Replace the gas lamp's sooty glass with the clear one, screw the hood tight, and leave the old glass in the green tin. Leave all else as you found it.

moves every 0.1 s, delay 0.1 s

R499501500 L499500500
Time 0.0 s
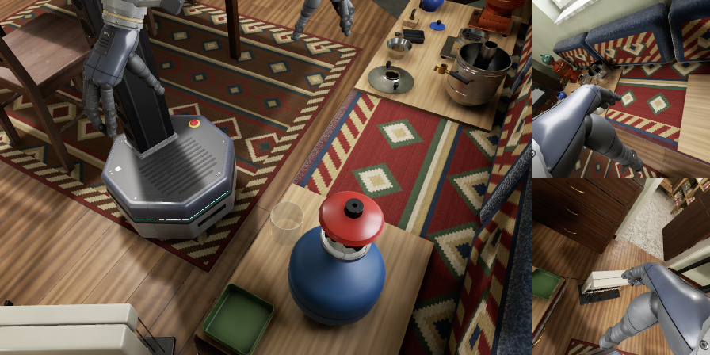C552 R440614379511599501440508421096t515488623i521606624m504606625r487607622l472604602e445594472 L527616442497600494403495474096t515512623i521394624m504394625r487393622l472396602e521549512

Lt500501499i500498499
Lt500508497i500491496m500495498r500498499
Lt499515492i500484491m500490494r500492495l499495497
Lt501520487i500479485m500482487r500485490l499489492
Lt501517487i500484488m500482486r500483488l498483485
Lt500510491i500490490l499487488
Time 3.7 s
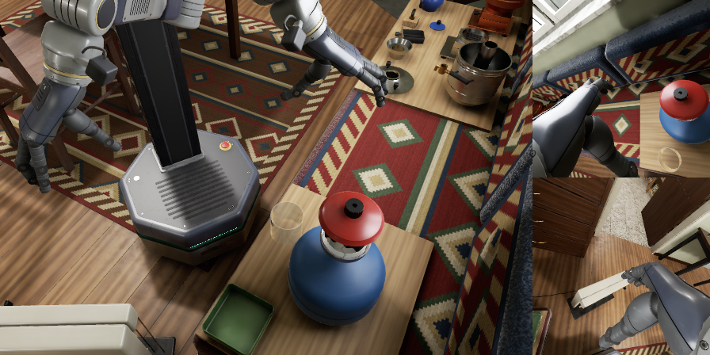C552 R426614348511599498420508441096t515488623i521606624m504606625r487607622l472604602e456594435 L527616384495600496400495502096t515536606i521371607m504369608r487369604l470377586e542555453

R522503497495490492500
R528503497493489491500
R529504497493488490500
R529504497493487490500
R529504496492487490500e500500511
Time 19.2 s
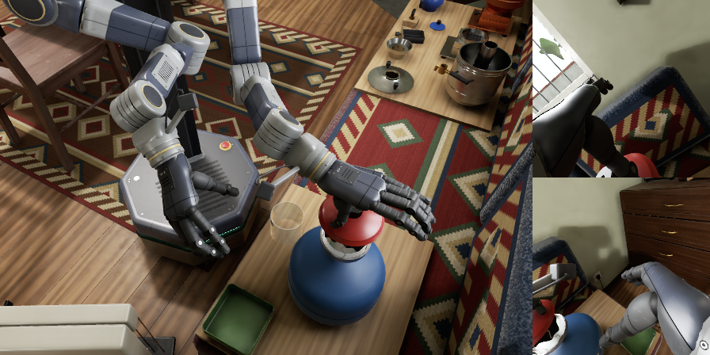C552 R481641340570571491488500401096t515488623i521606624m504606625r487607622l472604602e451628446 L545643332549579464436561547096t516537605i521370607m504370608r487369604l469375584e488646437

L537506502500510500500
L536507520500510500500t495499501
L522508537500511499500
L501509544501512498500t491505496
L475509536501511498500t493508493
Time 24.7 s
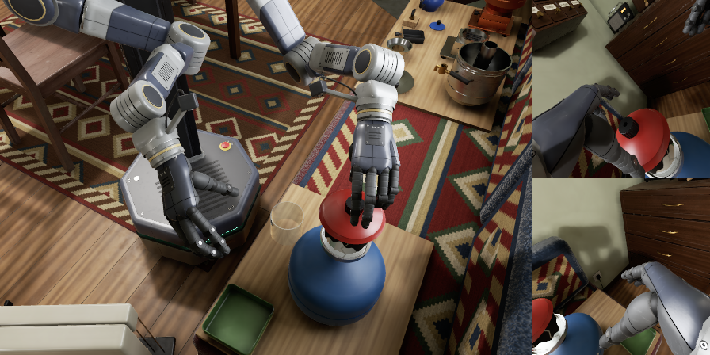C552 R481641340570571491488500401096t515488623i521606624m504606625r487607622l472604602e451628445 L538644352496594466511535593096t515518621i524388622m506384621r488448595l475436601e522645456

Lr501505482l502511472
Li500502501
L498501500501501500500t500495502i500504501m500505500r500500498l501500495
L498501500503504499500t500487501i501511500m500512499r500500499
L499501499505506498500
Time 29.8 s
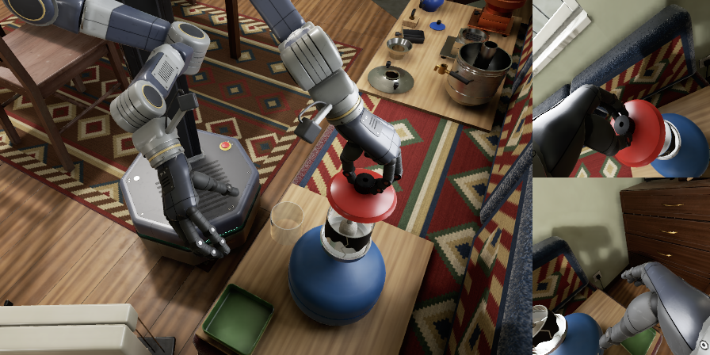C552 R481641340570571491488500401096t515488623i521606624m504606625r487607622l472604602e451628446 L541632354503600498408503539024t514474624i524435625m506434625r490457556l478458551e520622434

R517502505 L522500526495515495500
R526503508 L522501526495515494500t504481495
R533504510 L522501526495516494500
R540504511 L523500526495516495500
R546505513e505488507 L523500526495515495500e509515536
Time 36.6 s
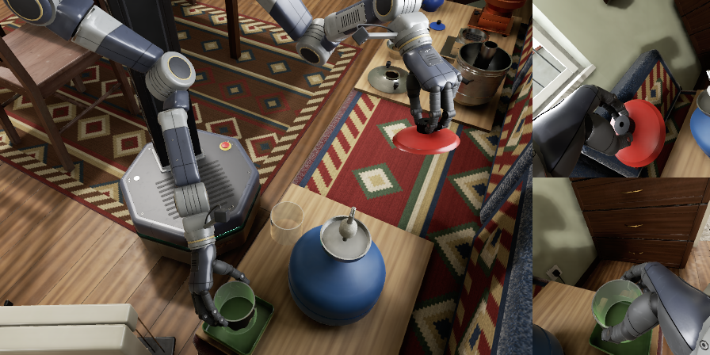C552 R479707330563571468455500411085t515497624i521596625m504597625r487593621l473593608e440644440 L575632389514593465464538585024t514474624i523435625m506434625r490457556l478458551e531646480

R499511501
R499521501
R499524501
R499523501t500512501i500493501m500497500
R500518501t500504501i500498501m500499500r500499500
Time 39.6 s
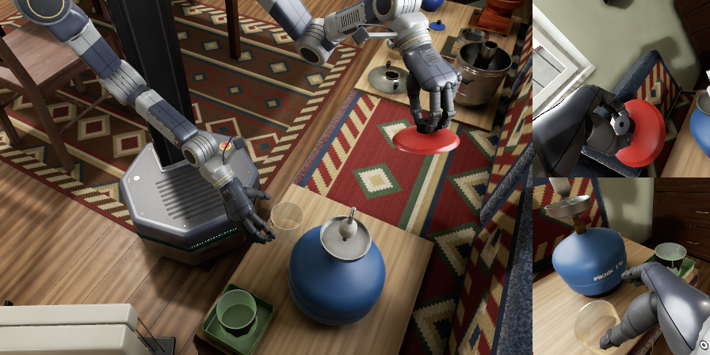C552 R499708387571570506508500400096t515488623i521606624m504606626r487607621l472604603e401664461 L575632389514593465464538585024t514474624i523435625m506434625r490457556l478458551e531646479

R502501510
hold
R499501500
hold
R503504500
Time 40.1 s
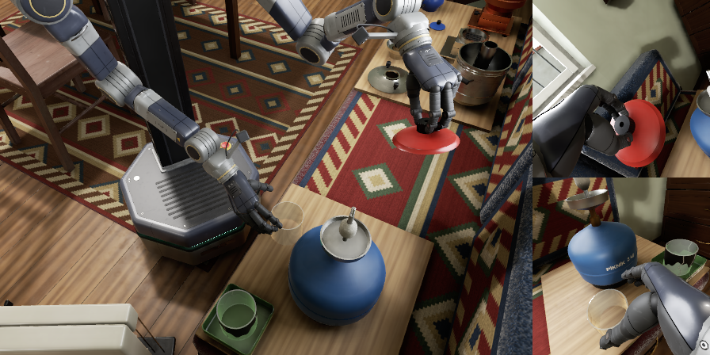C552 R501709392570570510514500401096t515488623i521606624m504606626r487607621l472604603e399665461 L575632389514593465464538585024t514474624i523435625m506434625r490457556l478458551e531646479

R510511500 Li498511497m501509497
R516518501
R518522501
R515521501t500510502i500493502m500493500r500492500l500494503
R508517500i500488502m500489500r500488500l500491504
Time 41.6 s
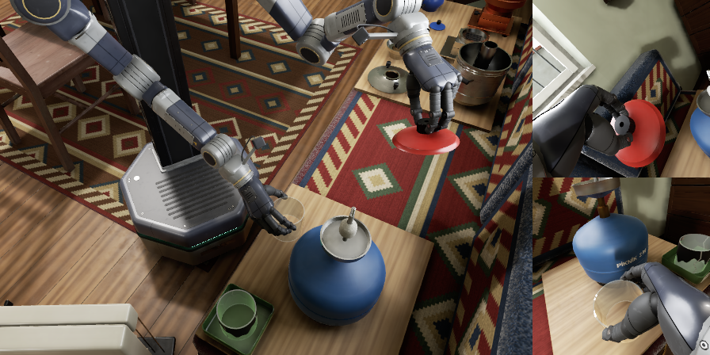C552 R510712392570571510514500401085t515498625i521598626m504597625r487594621l473595607e412661462 L575632389514593465464538585024t514474624i523435626m507434625r490457556l478458551e531646479

R501449499
R503447496
R504447493500501500500
R506447490500502500500 Lt504480494
R508449486500503499500e534480505
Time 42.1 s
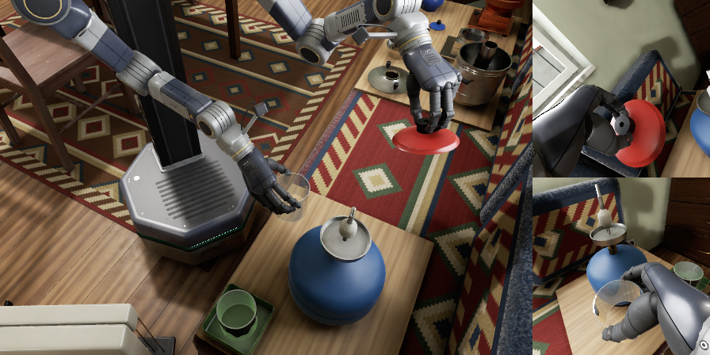C552 R512684390570571509513500401085t515498625i521598626m504597625r487594621l473595607e413659465 L575632389514593465464538585024t514474624i523435626m507434625r490457556l478458551e531646479

R510450483500504499500
R511451482499505500500
R512452481499505500500
R512452480500504500500
R512452480500504500500
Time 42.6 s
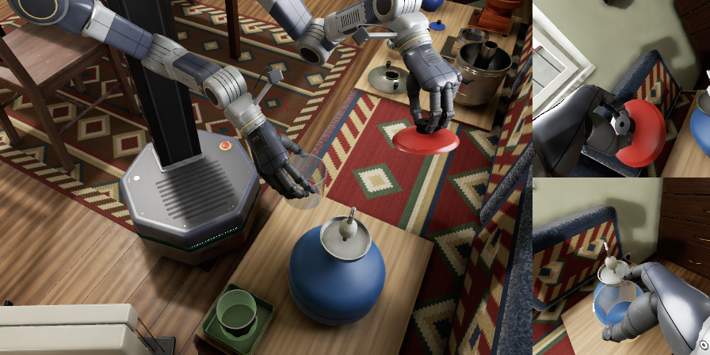C552 R518657380570571504505500400085t515498625i521598626m504597625r487594621l473595607e432647465 L575632389514593465464538585024t516474625i523435626m507434625r490457556l478458551e531646480

R512452481500505499500
R513453480500505499500
R513454478499505499500e529462483
R516459474499505500500
R521470468500505500500
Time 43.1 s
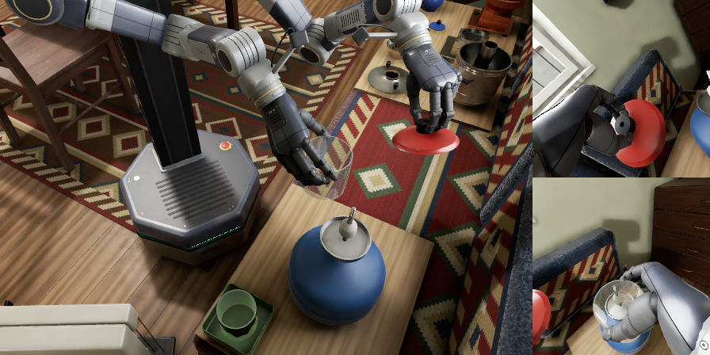C552 R526631368571571497496500400085t515498625i521598626m504597625r487594621l473595607e449629458 L575632389514593465464538585024t516474625i523435626m507434625r490457556l478458551e531646480

R523484463500505499500 Lt501480494m499508497
R521500465500505499500
R515513475
R507521489
R501520499500501499500
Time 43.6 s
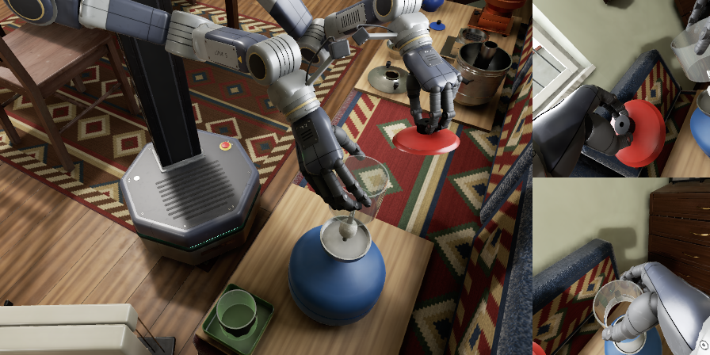C552 R537628351570571492489500401085t515498625i521598626m504597625r487594621l473595607e456618441 L575632388514593465464538585024t515474624i523435626m506434625r490457556l478458551e531646480

R499511501
hold
hold
R498501501
R498504501
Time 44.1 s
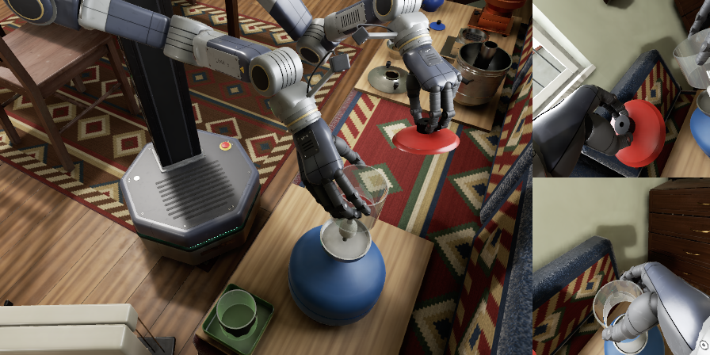C552 R537632351570571492488500401085t515498625i521598626m504597625r487594621l473595607e455620440 L575632389514593465464538585024t515474624i523435626m506434625r490457556l478458551e531646480

R498511502
R498519502499500500500
R498525502e497509500
R499527501t501512501i500494501e497508499
R499529501e496509497
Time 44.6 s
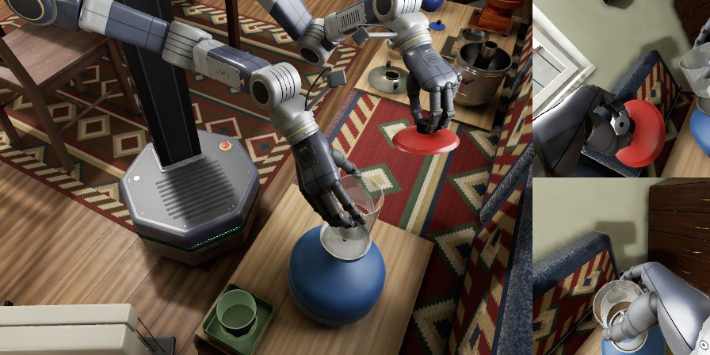C552 R537642351570571491488500401085t515498625i521598626m504597625r487594621l473595607e453624441 L575632389514593465464538585024t515474624i523435626m506434625r490457556l478458551e531646480

R498528500500500500500e496509496
R498525500
R498520500
R498517501
R498513501t500507501i500496501m500497500r500499500
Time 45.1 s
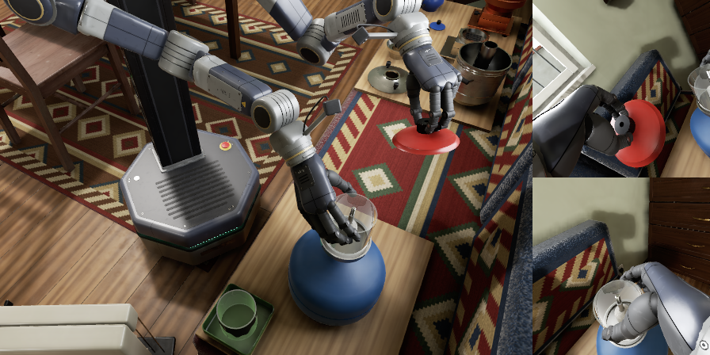C552 R537655351570571491488500401085t515498625i521598626m504597625r487594621l473595607e451629440 L575632389514593465464538585024t515474624i523435626m506434625r490457556l478458551e531646480

R499509501t500501500i500499500m500499500r500499500
R499505501t500499500i500501500m500501500r500501500l500501499
Rt500498500i500503500m500503500r500503500l500503499
Rt500497500i500504500m500504500r500505500
Rt500493499i500505499m500507500r500511500l500507497
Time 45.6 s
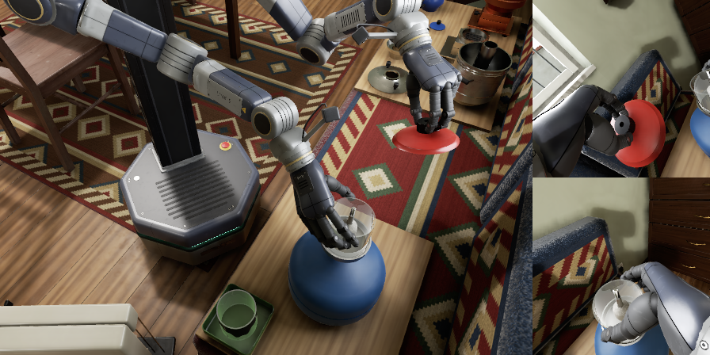C552 R537658351570571491488499401090t515495624i521601626m503599625r487596621l472597606e450631439 L575632389514593465464538585024t515474624i523435626m506434625r490457556l478458551e531646480

R499501500t500493499m500506500r501507500l500509495
Ri500502499r501506500l500507496
Rr500503500l499503498
hold
Ri500503499r500501500
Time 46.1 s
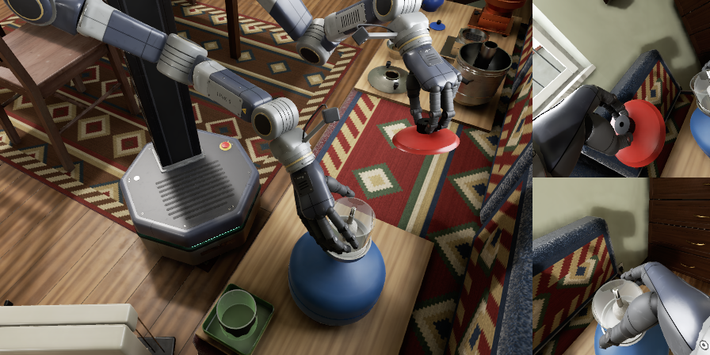C552 R537659351570571491488500401096t515488623i521603625m503606625r487606621l472605602e450631439 L575632389514593465464538585024t515474624i523435626m506434625r490457556l478458551e531646480

Ri500504499l500499501
Ri500505498
Ri500502499
R497499501
R491492501
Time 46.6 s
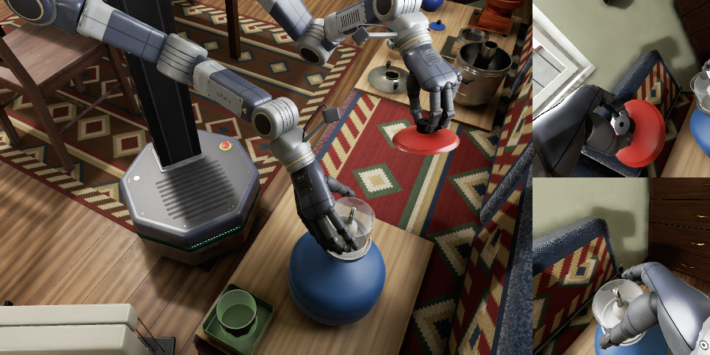C552 R537659351570571491488500401096t515488623i521606624m503606625r488607621l472604602e450631439 L575632389514593465464538585024t515474624i523435626m506434625r490457556l478458551e531646480

R483484502
R472480501500501500500l500501500
R462480499500502500500 L497500500
R454486497500503500500e495507515 L491500493502502500500
R450492495500505500500 L483500484505504500500
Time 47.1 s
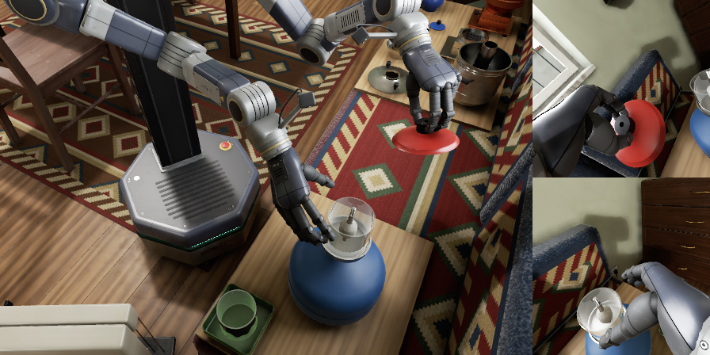C552 R523649351570571490486499401096t515488623i521606624m503606625r488607621l472603603e448634445 L574632388514593465464537586024t514474624i523435626m506434625r490457556l478458551e531646479

R447495493501506500500 L476500475507506501500
R446496492501506500500 L471501470508508502500
R447496493500506500500 L466501466509509502500e510477473
R448496493500506500500 L464501464510509502500e509474469
R447495493500506500500 L464501463511509502500
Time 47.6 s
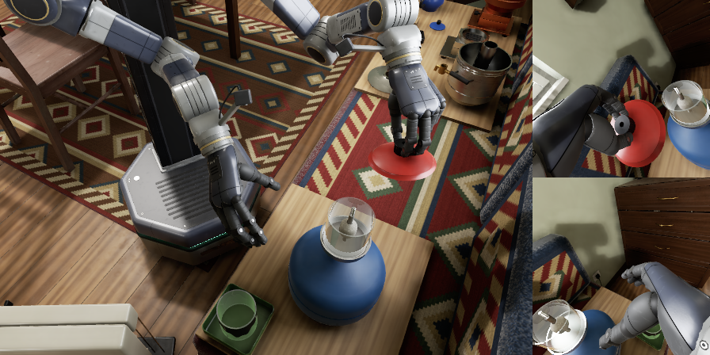C552 R495646347569571482475500403096t515488623i521606624m503606625r488607621l472603603e442641451 L559633373507597478476523594024t515474624i523435626m506434625r490457556l478458551e535639469

R448495493500506500500 L463501462510510503500
R450496494500505500500e496504497 L463501462510510503500
R454497494500505500500 L466504465510509502500
R463497495500504500500 L474513475507507501500
R472498497500503500500 L484522485503504501500
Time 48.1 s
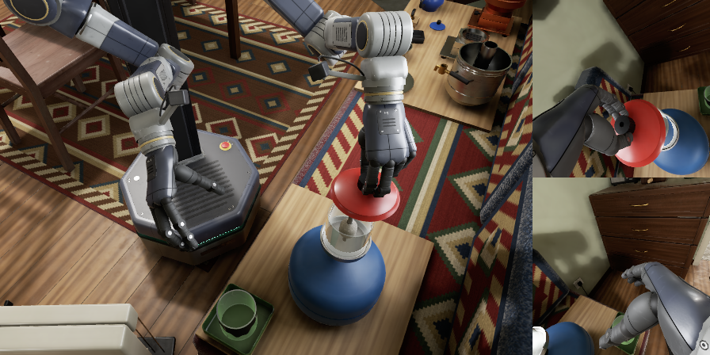C552 R469644343567570475465500406096t515488623i521606624m503606625r488607621l472603603e438645451 L540635354501600498493502600024t515474624i523435626m506434625r490457556l478458551e533625449

R484499499500502500500 L492523494
L497518499500500500500
L499510500
hold
hold
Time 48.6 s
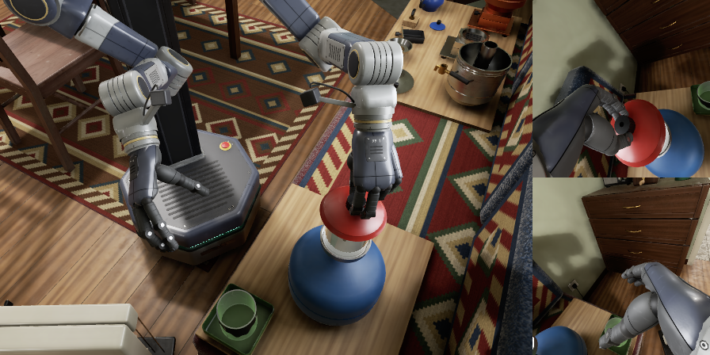C552 R463643343566571474463500407096t515488623i521606624m503606625r488607621l472603603e437647450 L538644351500600500495500600024t514474624i523435626m506434625r490457556l478458551e530627447

L499499501t501480494i499510497m500509496
hold
hold
hold
hold
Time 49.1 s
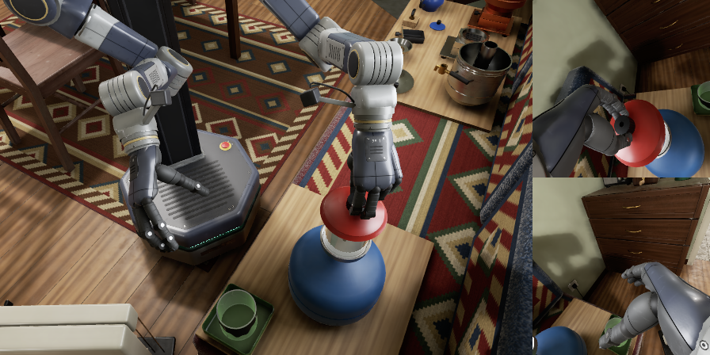C552 R463643342566571474463500407096t515488623i521606624m503606625r488607621l472603603e437647450 L538644351500600500495500600024t513474624i523435626m507433625r490457556l478458551e530627447

L498502501
L498503501500501499500
L499504501
L499504501
L499504501500503500500
L499503501500510500500
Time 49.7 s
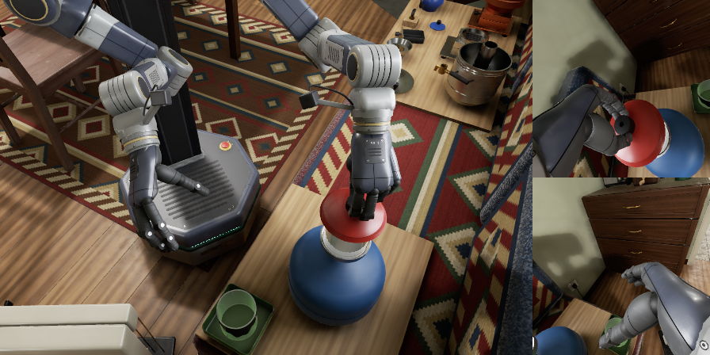C552 R463643342566571474463500407096t515488623i521606624m503606625r488607621l472603603e437647450 L538645351500600500495500600024t513474624i523435626m507433625r490457556l478458551e530628447

L499502501501525500500
L499501501501538500500
L499501501500542500500
L500501501500540500500
L499501501499529500500
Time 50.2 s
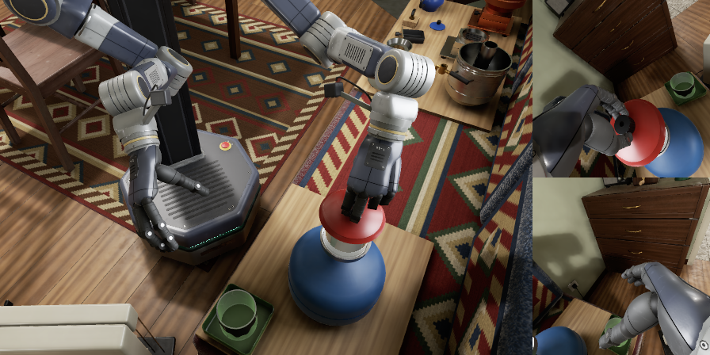C552 R463643342566570474463500407096t515488623i521606624m503606625r488607621l472603603e437647450 L538646351500600500544500590024t514473624i524434626m507434625r490457556l478458551e530621442

L499501501499513500500
hold
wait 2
Lt502481494m500508497
Lt501491498i499498499m500503498r500501501
Lt500515502i502471498m500485500r500503517l502504504
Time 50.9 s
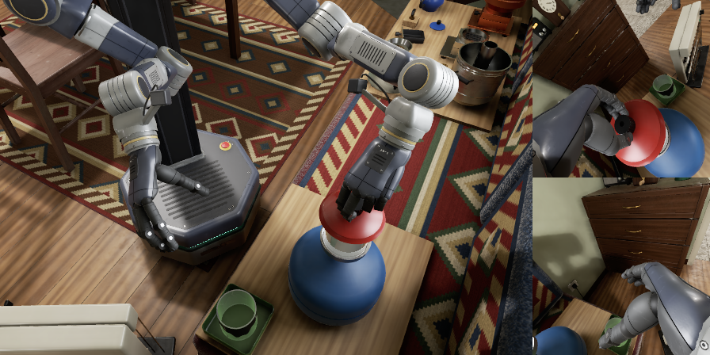C552 R463643342566570474463500407096t515488623i521606624m503606625r488607621l472603603e437647450 L538646351500600500566500575025t515473624i524434626m507433625r490457556l478458551e529613437

Lt499545496i500449490m500457495r498483549l502501531
Lt500558485i498449485m498447489r495437555l497471552
Lt501545482i496465483m497456485r497418531l490424535
Lt500521486r500437502l489417500
Lt500508492m499490493r502468489l494450482
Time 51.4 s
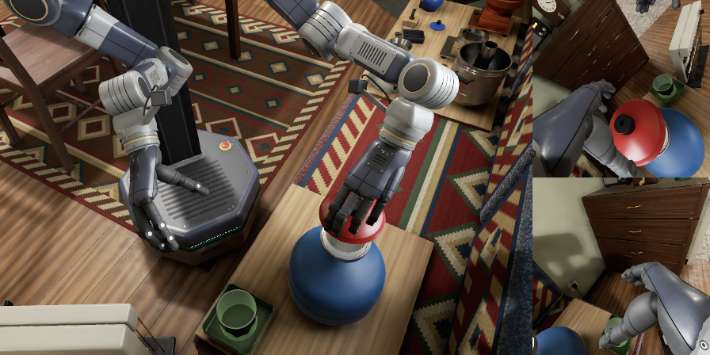C552 R463643342566571474463500407096t515488623i521606624m503606625r488607621l472603603e437647450 L538647351500600500566500575096t515532611i521374610m505376613r486391614l472409606e529613437

Ll500486488
Lr500492495l501494493
L498500501500499500500r500496498
L498500501500493500500
L499500501500487499500
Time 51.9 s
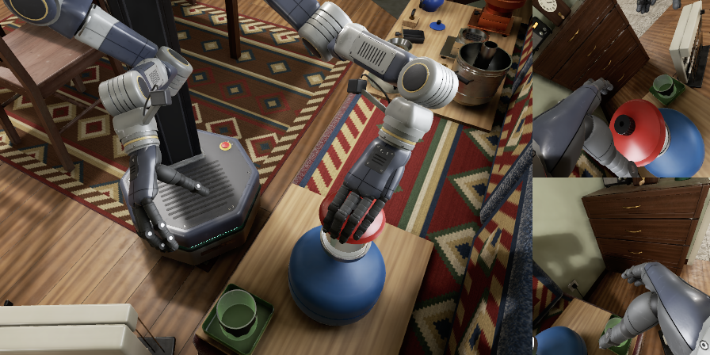C552 R463643342566571474463500407096t515488623i521606624m503606625r488607621l472603603e437647450 L538646351500600500564500577096t515536606i521371607m504370608r487369604l469375584e529614437

L499499501500484499500e506511511
L499499501500483500500
L498499500500483500500
L498499500499484501500
L499498502493491503500
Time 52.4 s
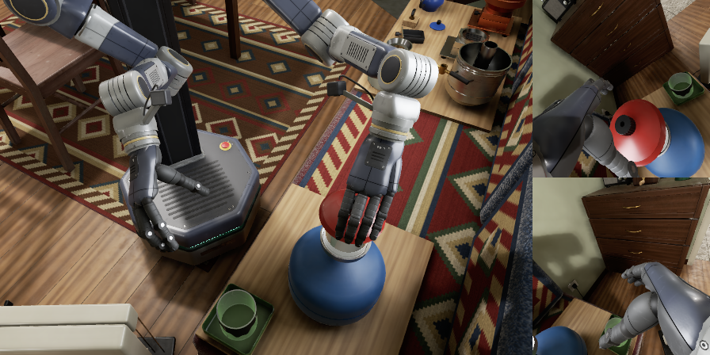C552 R463643343566571474463500407096t515488623i521606624m503606625r488607621l472603603e437647450 L537646351500600500538500592096t515536606i521371607m504370608r488369604l469375583e531621443

L501496503487497504500
L505495500484500505500
L508496495483500506500
L509496488483500506500
L508496482484500505500
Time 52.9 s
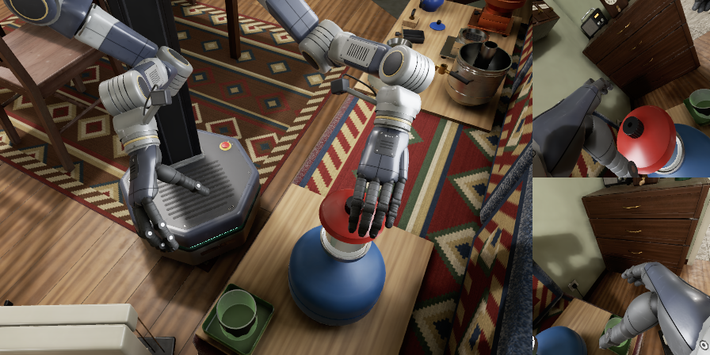C552 R463643343566571474463500407096t515488623i521606624m503606625r488607621l472603603e437647450 L540643349491596474531527591096t515536606i521371607m504370608r488369604l469375583e531631451

L506496477484500505500
L503497475483500506500
L500499475483500506500
L497501475485499505500
L491502472490495502500
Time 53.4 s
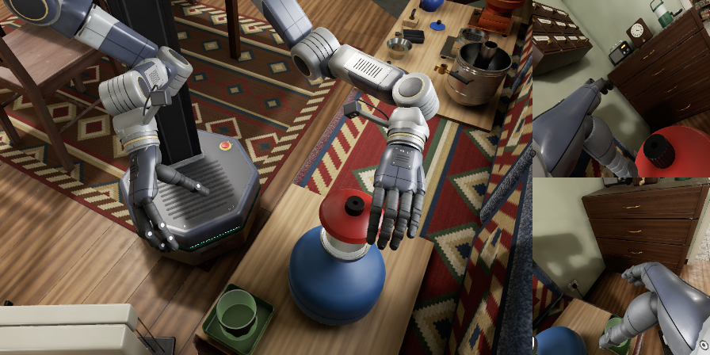C552 R463643342566571474463500407096t515488623i521606624m503606625r488607621l472603603e437647450 L542641335481582446527557578096t515536606i521371607m504370608r488369604l469375583e526633447

L482503471496491500500
L469505479500490500500
L460506494501490500500t505500501e488523511
L463506516500489501500
L474507534499488501500t510505498
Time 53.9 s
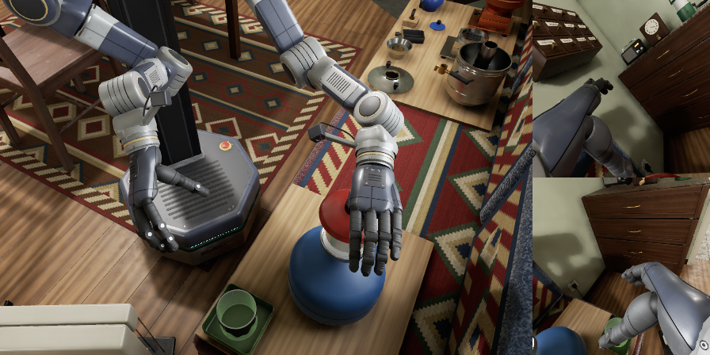C552 R463643342566570474463500407096t515488623i521606624m503606625r488607621l472603603e437647450 L530640325490580440515561578096t509531609i521371607m504370608r488369604l469375583e519637444

L498508543499488501500t508508494
L520508542499489501500t505509493
L538507527499490501500t502506496
L546505509500490501500t500504497
L544505487500489500500t495502499
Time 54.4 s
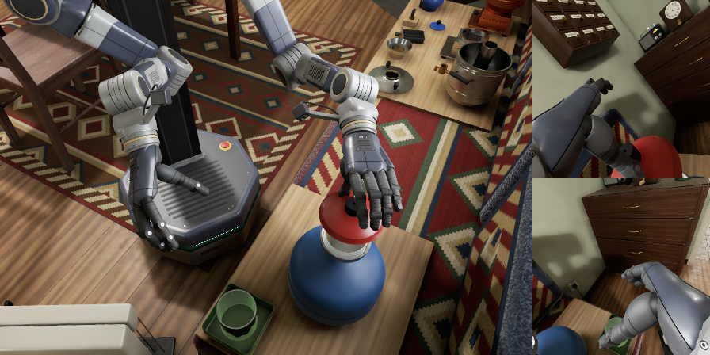C552 R463643343566570474463500407096t515488623i521606624m503606625r488607621l472603603e437647450 L538641342502579439498561579096t524539605i521371607m504370608r488369604l469375583e515651460

L533506468499489499500t494501498
L510506458499490499500t495501498
L489506459499489500500t501501499
L470505474498489500500t502501499
R498500501500500500500 L458505492498489500500
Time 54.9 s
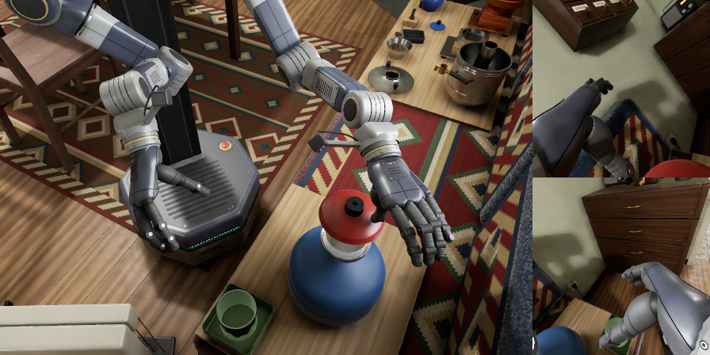C552 R464643342566571474463500407096t515488623i521606624m503606625r488607621l472603603e437647450 L548641326514580442483560578096t509536606i521371607m504370608r488369604l469375583e517642448

L461507516498488500500
L475507536499487500500t508507495
L499507546499487500500t505506496
L519505544498488500500
L537504532499489500500t500503498
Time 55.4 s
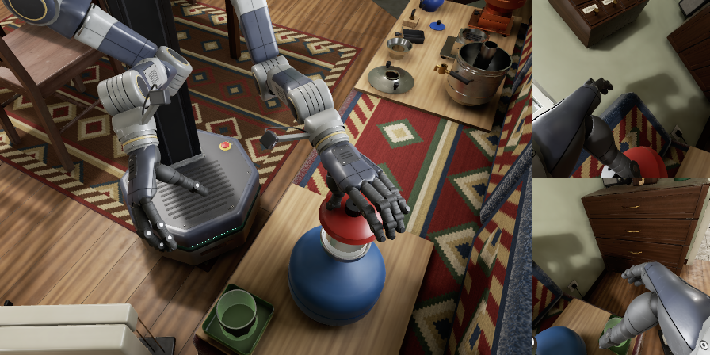C552 R463643343566571474463500407096t515488623i521606624m503606625r488607621l472603603e437646450 L537642339525579444468561572096t520538605i521371607m504370608r488369604l469375583e501654452

L547504514500489499500
L546505491500489499500t498502499
L536505472499489499500t497502499
L514506462499489499500t498502499
L492506462498488499500t497502498
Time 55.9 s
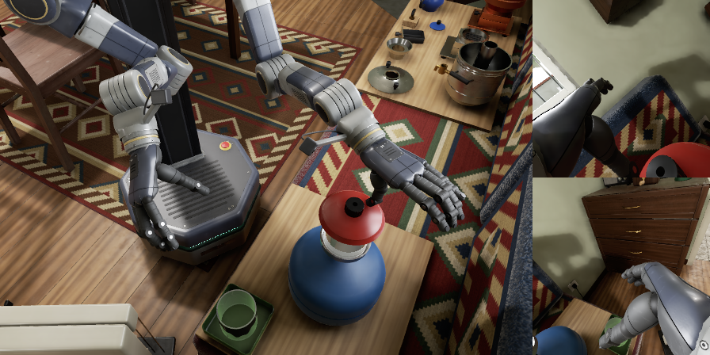C552 R463643343566571474463500407096t515488623i521606624m503606625r488607621l472603603e437646450 L558642338535580451454560566096t514538606i521371607m504370608r488369604l469375583e504651449

L471506474498488499500t502502498
L458506492498488499500
L459506517498488499500t510508494
L471507537498490499500t506510492
L493506545498494498500t502507494
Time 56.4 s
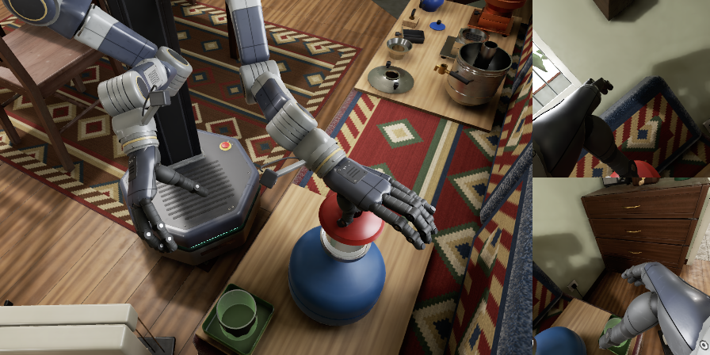C552 R463643342566571474463500407096t515488623i521606624m503606625r488607621l472603603e437646450 L542642333543580458443560556096t514537606i521371607m504370608r488369604l469375583e494647440

L513504543t502504495
L531504531t499504496
L543504514
L543504492t498503496
L534505472t499504496
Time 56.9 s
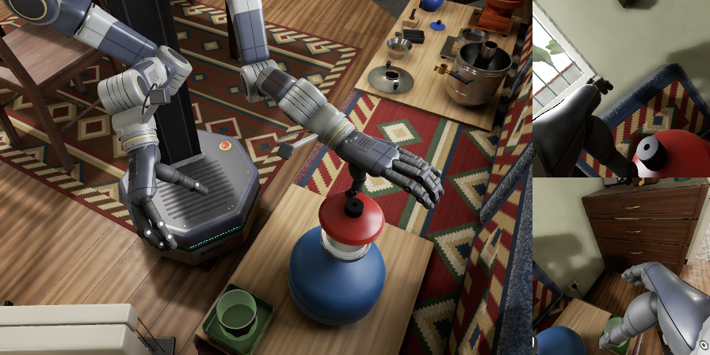C552 R463643343566571474463500407096t515488623i521606624m503606625r488607621l472603603e437646450 L554642348545580460441560554096t515537604i521371607m504370608r488369604l469375583e494655450

L512504460
L491504459t504504496
L468504470
L454504486t509506496
L456506507t509510493
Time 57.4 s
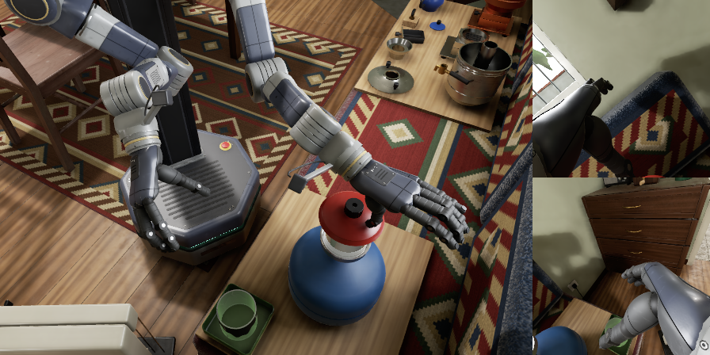C552 R464643342566571474463500407096t515488623i521606624m503606625r488607621l472603603e437646450 L553642330545579459443561555096t510531609i521371607m504370608r488369604l469375583e497644438

L467507523500498500500t508512491
L483502525503498505500t506507494e496510510
L493498521508499510500
L496499519510499512500t499503498
L494505520511500512500t496500501
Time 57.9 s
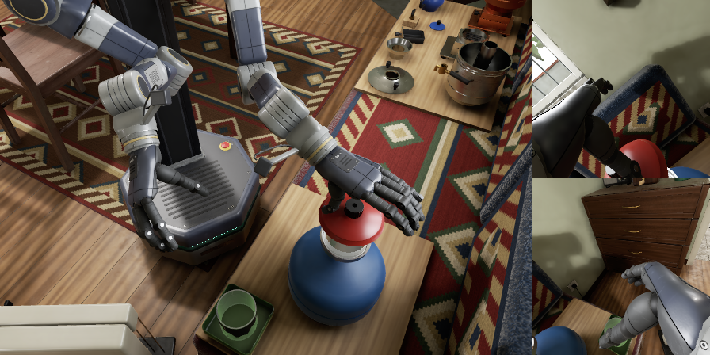C552 R463643342566571474463500407096t515488623i521606624m503606625r488607621l472603603e437646450 L540643339537587467436549559096t520538605i521370607m504370608r488369604l469375583e492649441

L495510521512500512500t496499501
L497514521512500513500t497495505i500504504m500504504r500504504l501503504
L498520516512500513500t499494505i500505504m500505504r500505505l501504505
L499524511512500513500i500505504m500505504r500506505
L499523504512499513500t500497503i500505504m500504504r500505503l501504504
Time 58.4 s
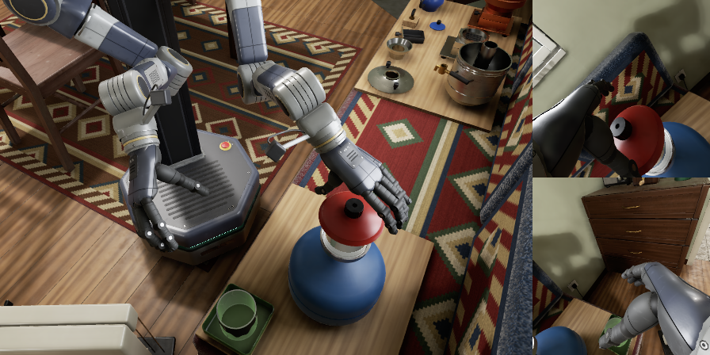C552 R463643343566571474463500407096t515488623i521606624m503606625r488607621l472603603e437646450 L538652350514598488428519566096t515533610i521375611m504374612r488373609l470378587e492647439

L498518500511499512500r500503502
L498510499506500507500t500497503
Lt500500499m500501500
Lt500495503i500503502m500503501
Li501504503m500505503r500504503l501503503
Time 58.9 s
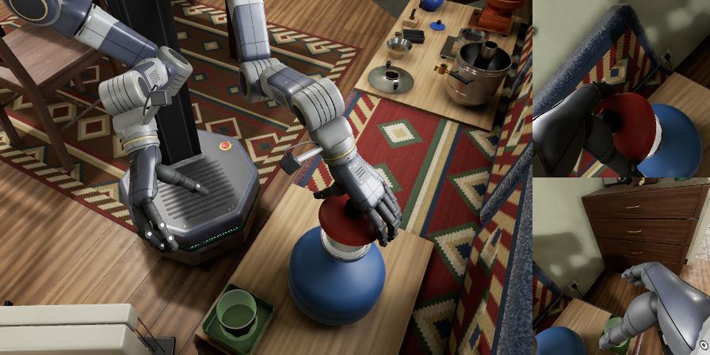C552 R463643342566571474463500407096t515488623i521606624m503606625r488607621l472603603e437646450 L537658351500600500426500567096t516530612i521379614m504378615r488377611l471381591e494642435

Lt499491506i501511508m500511508r500512508l501509508
Lt499492504i500511507m500511507r500512508l501509508
Lt500493504i500506504m500505503r500505503
Lt500496503i500505502r500505503l500506504
Lt500500499i500508503m500501500r500505503l500506504
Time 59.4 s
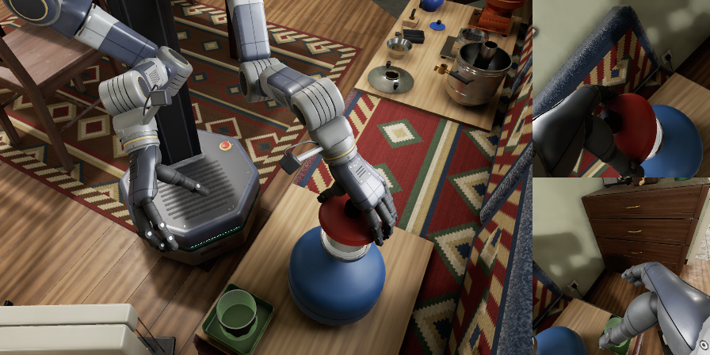C552 R463643342566571474463500407096t515488623i521606624m503606625r488607621l472603603e437646450 L537658350500600500426500567096t515521618i521386620m504387622r488388619l472391599e494642435

Lt500494501i499512504m500504501
Lt500490502i499513504m500506501
L498501501501503500500r500504501
L497501501501520500500t500487504i500516506m500507502l500502501
L497501502500538500500t499488503
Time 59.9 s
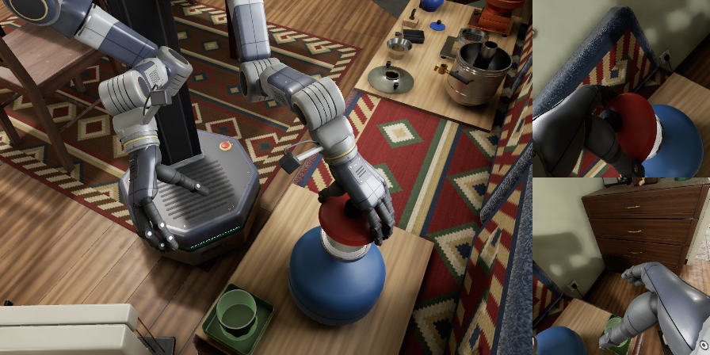C552 R463643342566571474463500407096t515488623i521606624m503606625r488607621l472603603e437646450 L537658350500600501430500571096t516519619i521387620m504389622r487392621l472396603e494642435

L498501503500548500500
L498502502500551500500t497489503
L498502502500552500500t494490503i501519507m501508502
L497501502500549500500t489490502r502503501
L498501503500532500500t483488502i502516506r503503501
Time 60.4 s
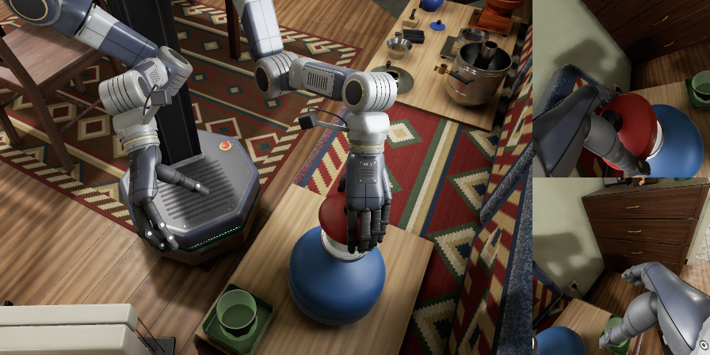C552 R463643342566571474463500407096t515488623i521606624m503606625r488607621l472603603e437646450 L537657351501600500510500600096t524519620i518387621m502389623r486393622l472398603e504640437

L497503503500514501500t484489502i505515506m502505501
Lt483490501i505514505m503505501
Lt484491501i505513505r503502500
Lt486493501m503505501
Lt488494500i504512504
Li504511504m503504500r503502500
Lt494495501i502508503m502503500r502501500
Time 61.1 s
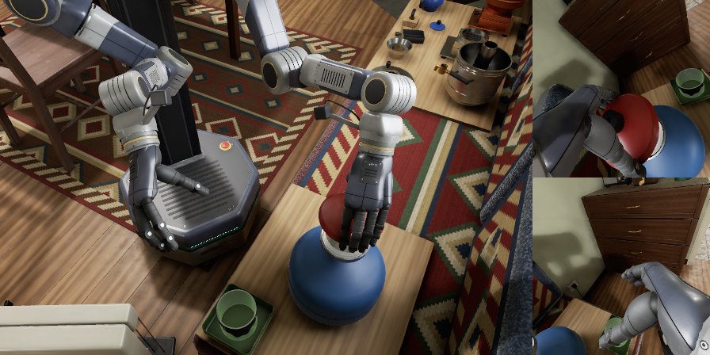C552 R463643342566571474463500407096t515488623i521606624m503606625r488607621l472603603e437646450 L537657351500600499526501596096t517521619i520388622m503389624r487393621l472398603e508636435

L497504503502501500500t498498501i501502501m500501500r501500500
L497504503502499500500t501500501i500499500m500499500r499499500l500499499
Lt501501499i500497499m500498499r499498499l500498498
L497501502501502499500t501503498i500497498m500497498r500497498l500496498
L498492502499502500500t500504497i500496497m500496497r500497498l500495497
